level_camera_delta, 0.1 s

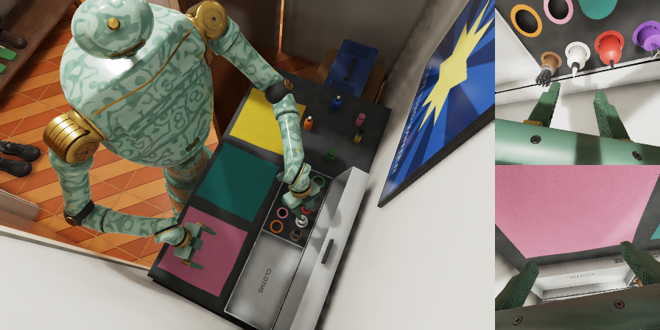R -198 1207 161, 45 88 -16, 33 0 94, 110. L 146 1166 279, 21 92 -35, 85 1 53, 46. Base. Camera 1299, -4 93 36, 100 5 0

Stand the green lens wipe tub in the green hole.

R500500500500500500500 L519501545501492501500
